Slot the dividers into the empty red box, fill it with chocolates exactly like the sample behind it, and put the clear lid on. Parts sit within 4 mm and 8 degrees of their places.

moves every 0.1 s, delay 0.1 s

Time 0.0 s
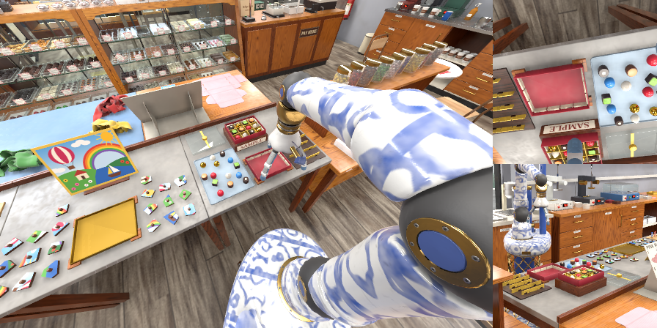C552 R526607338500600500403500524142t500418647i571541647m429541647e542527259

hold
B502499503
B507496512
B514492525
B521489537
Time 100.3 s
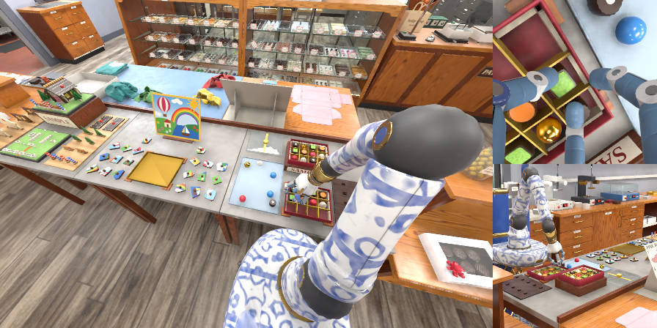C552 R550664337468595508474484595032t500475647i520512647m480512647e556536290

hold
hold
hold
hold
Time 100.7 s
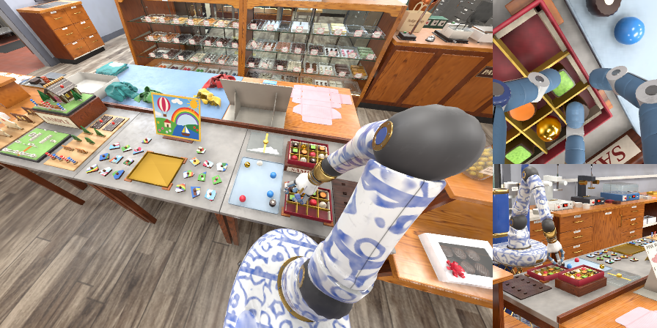C552 R550664337468595507474484595031t500477646i520512647m480512647e555536289

hold
hold
hold
R489495500t500499500i501501500m499500500
R476491500500499500500t500494500i505503500m495503500
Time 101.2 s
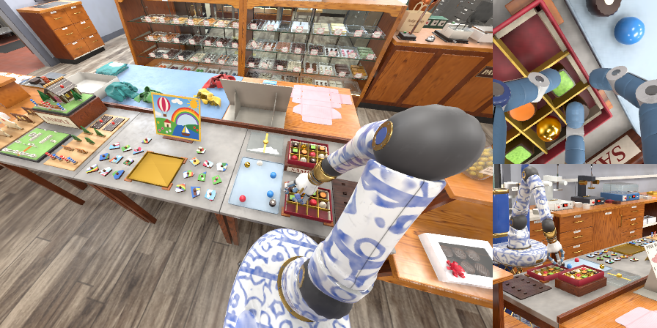C552 R550664337468595507474484595031t500477646i520512647m480512647e555536289

R464493500500494497500
R456497500500488494500
R454498500501485492500
R457499499501485491500
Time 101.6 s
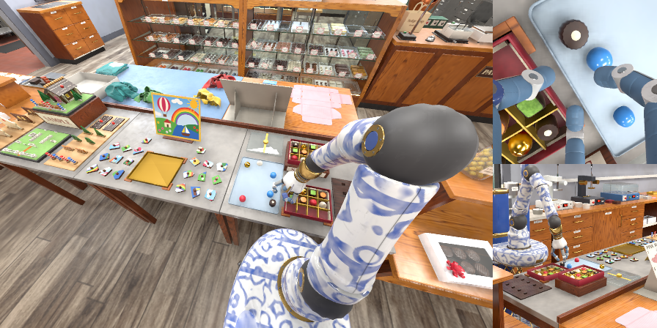C552 R536661337472596505465485592041t500471646i524514647m475514647e548534287

R460499500501485491500
R461500500501484492500
R461500500501484492500
R460500500500484492500
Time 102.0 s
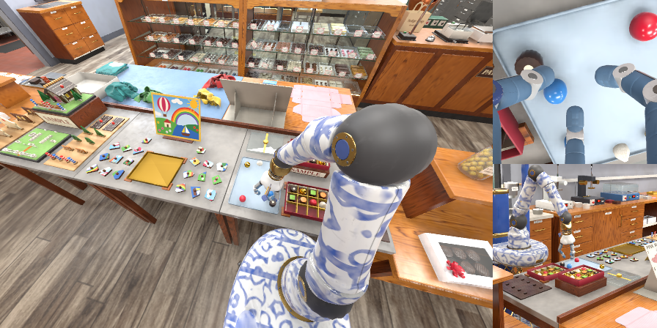C552 R518661337485599501442491581042t500471646i525515647m475515647e538534287

R458502500500485492500
R460506500501487493500e470509506
R469512500501491496500
R480515500500495498500
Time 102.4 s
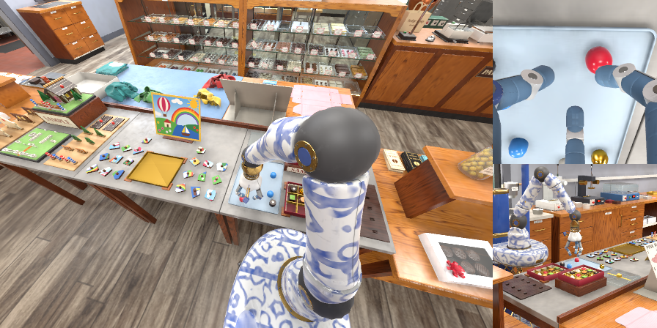C552 R500662336498600499425499566042t500471646i525515647m475515647e525537289

R491510501
R497504500
hold
hold
